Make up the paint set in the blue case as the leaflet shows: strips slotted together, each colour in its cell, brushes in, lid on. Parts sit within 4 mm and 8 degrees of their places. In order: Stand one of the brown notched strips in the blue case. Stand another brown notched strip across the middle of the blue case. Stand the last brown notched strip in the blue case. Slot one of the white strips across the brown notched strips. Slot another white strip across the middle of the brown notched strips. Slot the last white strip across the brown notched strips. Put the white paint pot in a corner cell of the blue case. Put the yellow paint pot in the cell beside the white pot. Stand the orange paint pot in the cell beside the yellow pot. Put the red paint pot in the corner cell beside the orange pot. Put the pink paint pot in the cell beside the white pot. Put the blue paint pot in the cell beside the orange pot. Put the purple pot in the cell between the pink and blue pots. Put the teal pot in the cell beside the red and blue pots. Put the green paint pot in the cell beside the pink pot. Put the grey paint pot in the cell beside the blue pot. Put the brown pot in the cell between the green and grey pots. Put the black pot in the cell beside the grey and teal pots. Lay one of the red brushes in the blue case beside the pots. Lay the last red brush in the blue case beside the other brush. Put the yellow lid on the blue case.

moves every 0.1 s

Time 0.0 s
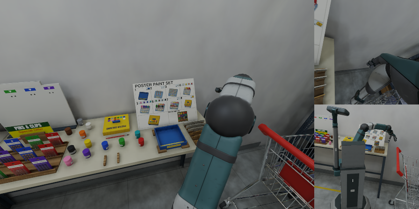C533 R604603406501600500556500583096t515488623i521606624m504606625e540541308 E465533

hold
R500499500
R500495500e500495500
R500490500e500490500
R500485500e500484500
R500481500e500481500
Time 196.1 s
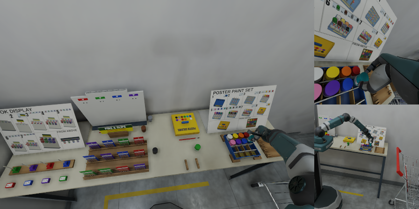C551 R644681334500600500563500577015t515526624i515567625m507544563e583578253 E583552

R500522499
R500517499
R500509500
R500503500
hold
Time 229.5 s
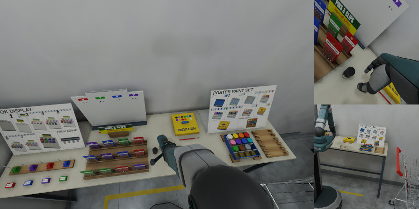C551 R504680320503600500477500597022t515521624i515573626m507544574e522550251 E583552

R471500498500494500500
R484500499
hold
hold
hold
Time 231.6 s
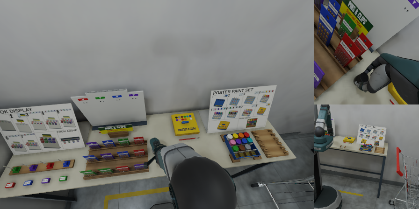C551 R496689319502600501471500596017t515523625i515568626m507544574e517557256 E583552

Rt501510498i502490497m500500497
Rt501514497i502488497
R500494499m500500497
R500484499t501514497i501488497m500500497
R504471500500501500500t501513497m500500497
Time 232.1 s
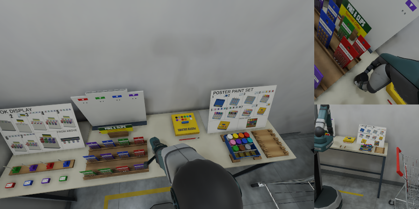C551 R496685319502600501471500596015t515525624i516567625m507544569e517555255 E583552

R511462500500502500500m500500497
R525464501500505500500
R541476502500508499500m500500497
R553487502500510499500
R558492503500511499500m500500497
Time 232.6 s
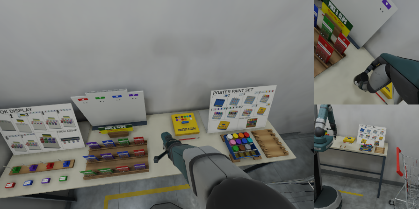C551 R514672320503600501484500599015t515525624i515567625m507544565e526545246 E583552

R560494502500511499500
R560495502500511498500
R560495503500511498500m500501499
R561495503500511499500
R561495502500511499500
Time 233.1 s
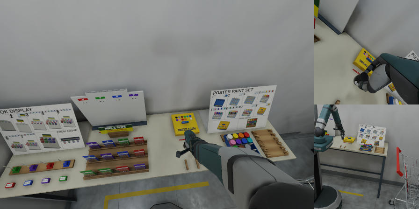C551 R544670321505600500504500600015t515525624i515567625m507545563e538543244 E583552

R561495502500511499500
R561496502500511499500
R561497502499511499500
R562498502500511499500
R562500502500511499500
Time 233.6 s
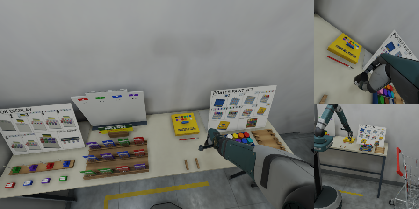C551 R574668322506600498524500597015t515525624i515567625m507545563e550544244 E583552

R561503501500511499500
R560504501500511500500
R560505501500511500500
R560505501501511500500
R560506501501510500500
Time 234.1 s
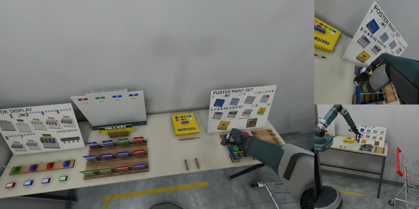C551 R604670323505600497542501591015t515525624i515567625m507545563e562550246 E583552

R560506501501510500500
R560506501501510500500
R560506501501510501500
R558506501501510501500
R555505501501510501500
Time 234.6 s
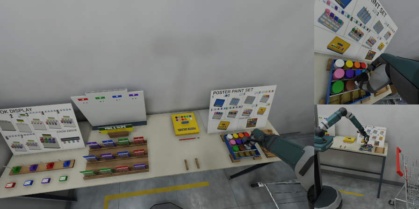C551 R633674324502600497558501581015t515525624i515567625m507545563e576561248 E583552

R546504500501508500500
R534503500501506500500
R520502500
R509501500
hold
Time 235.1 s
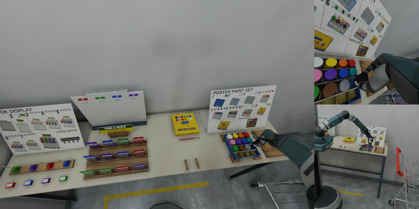C551 R646675324502600498564501577015t515525624i515567625m507545563e583569248 E583552

hold
hold
R499509499
R499519499
R499526499
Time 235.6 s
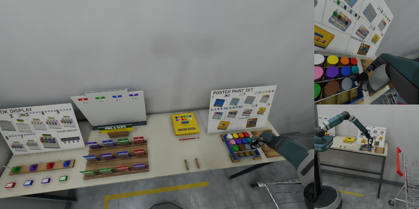C551 R646680324502600498564501577015t515525624i515567625m507545563e584571249 E583552

R500526500
R499522500
R499516500
R500509500
hold
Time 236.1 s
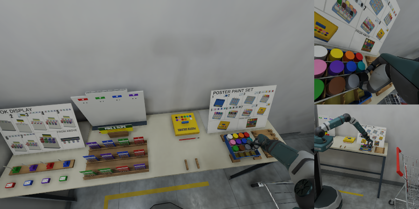C551 R645689324502600498563500577015t515525624i515567625m507545563e586577251 E583552

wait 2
Rt500510498i501490498
Rt500503499i500497499
Rt500499500i500501500
Rt500497500i500503500
Rt500496500i500503500
Rt500497500
Rt500499500i500502500
hold
R500498500
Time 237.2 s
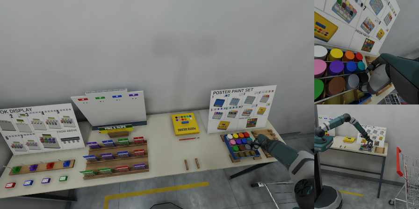C551 R645689324502600498563500577022t515521624i515571625m507545563e586577251 E583552

R500491500
R500483500i500501500m500499503
R500480499m500499506
R500481499m500500506
R500489500m499500506
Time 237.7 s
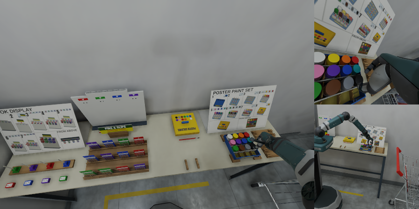C551 R646680324502600498564500577022t515521624i515572625m507544569e584572249 E583552

R500495500m499500505
Rm500500502
Rm500500502
R500500500
Rt500496501i500505501
Rt500486502i500516502m500500501
Rt500476501i500526500
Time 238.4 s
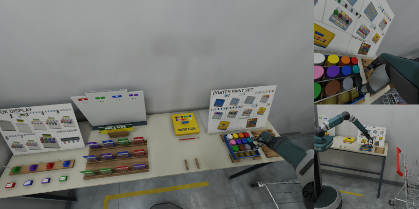C551 R645680324502600498563500577037t515512626i515584627m506543574e584571249 E583552

Rt500474498i500526497
Rt500481496
Rt500490497
Rt500495499
hold
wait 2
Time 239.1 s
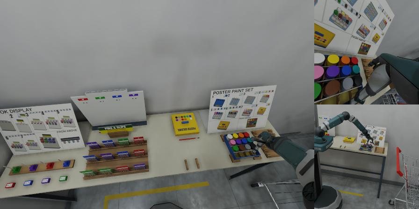C551 R645680324502600498563500577072t515488623i515605624m506543574e584571249 E583552

R492496500500499500500t500509501i500495501
R481492500500498500500
R467494500500496500500t500507501i500494501
R455498499500494500500t500504501i500494501
R448502500500493500500t500501500i500497500
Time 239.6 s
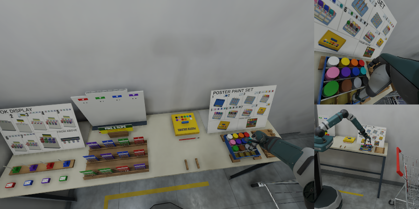C551 R633678324502600498559500581058t515497624i515597625m506543574e578565249 E583552

R444504500500492500500
R443505500500492500500i500501500
R443505500500492501500
R443504501500492501500
R443504501500492501500
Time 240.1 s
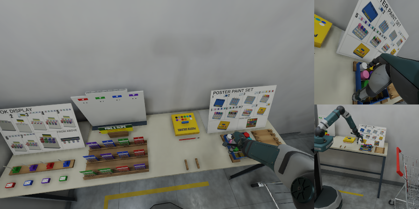C551 R605680324502600499547499588058t515497624i515597626m506543574e567558251 E583552

R442504500500492501500
R442505500500492502500
R442505500500492502500
R443505501500492502500
R442504501501491502500
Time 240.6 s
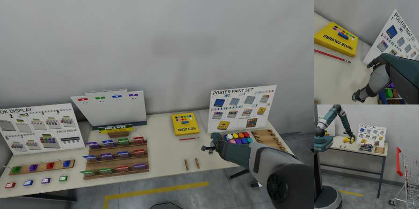C551 R576683324500600500534500594058t515497624i515597626m506543574e555554253 E583552

R442504500501491502500
R442504500500491502500
R442505500500492503500
R442505500500492503500
R442504500501491503500
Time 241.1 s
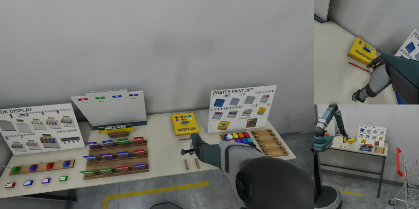C551 R548685324496600501519500598058t515497624i515597626m506543574e542554256 E583552

R445504500500492502500
R450504499500493502500
R461503500500494502500
R472502500500496501500
R485501500500498501500
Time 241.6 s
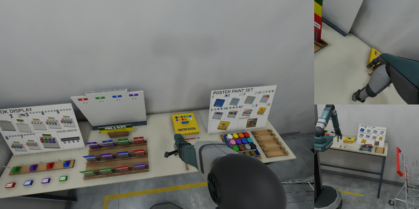C551 R526687324493600500507500600058t515497624i515597626m506543574e532555257 E583552

hold
R498499500
hold
hold
hold
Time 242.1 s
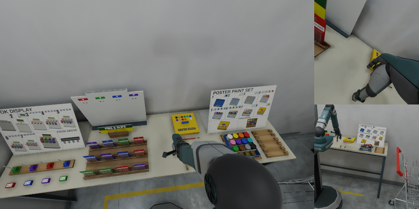C551 R524687325493600500506500600058t515497624i515597626m506543574e531555257 E583552

B504500500
B516500500
B533500500
B546500499
B552500499
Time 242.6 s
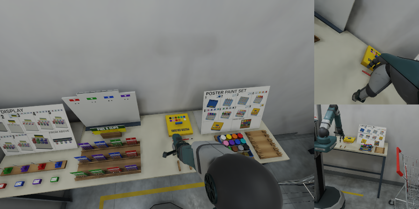C551 R524687324493600500506500600058t515497624i515597626m506543574e528555257 E583552

B550500499
B541500499
B525500499
hold
hold
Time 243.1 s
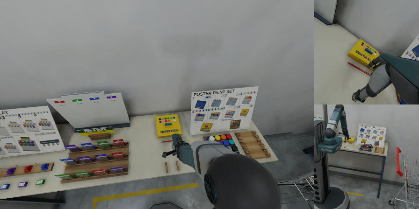C551 R524687325493600500506500600058t515497624i515597626m506543574e531555257 E583552

hold
hold
hold
hold
hold
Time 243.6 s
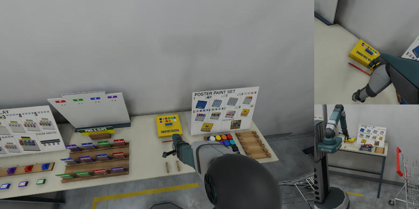C551 R524687325493600500506500600058t515497624i515597626m506543574e532555257 E583552

hold
hold
R499507504
R498514509
R498519511
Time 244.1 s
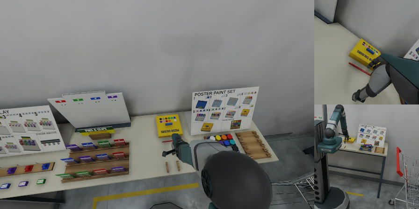C551 R524690327493600500506500600058t515497624i515597626m506543574e531558259 E583552

R499520509
R500517504
R500513500501500500500
R501507492
R502502484
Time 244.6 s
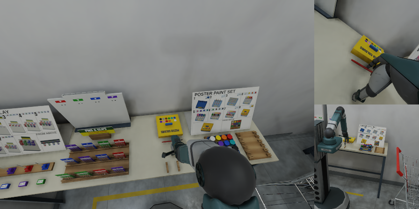C551 R524697327493600501506500600058t515497624i515597626m506543574e531564264 E583552

R503500478
R503500477
R502499480
R502498486
R501498493
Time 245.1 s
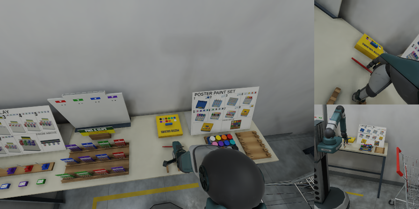C551 R525697317493600501506500600058t515497624i515597626m506543574e531561262 E583552

hold
hold
hold
hold
R500498500t500502500
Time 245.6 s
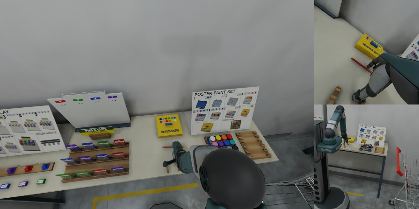C551 R525697317493600501506500600058t515497624i515597626m506543574e531560261 E583552

R501491503500499499500t500508498i500490496
R501484507500497497500t500512492i500489493
R502485514500493495500t500513485i500488486
R503490520500490492500t501510485i501489485
R503495520500491493500t501511490i501490490
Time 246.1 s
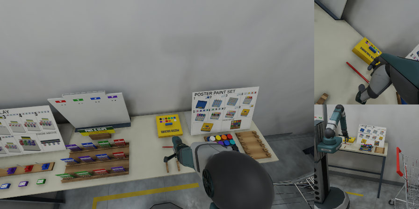C551 R526691324501600500495500600031t516515609i516577609m506543574e532558259 E583552

R502498515500493495500t501512496i501490496
R501499507500496497500i502488499
R501499502t501509499i501490500
Ri501495500
Rt501504500i500498500
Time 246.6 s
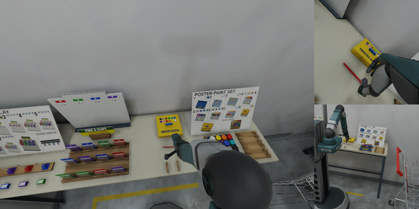C551 R527691326505600500491500600010t517529606i518564608m506543574e532558260 E583552

Rt499496500i500498499
Rt500502498i501491497m500500498
Rt500500499i500498499m500501500
Rt501508498i501494498m500500498
R500503500500501501500t500501501i499504502m500500501
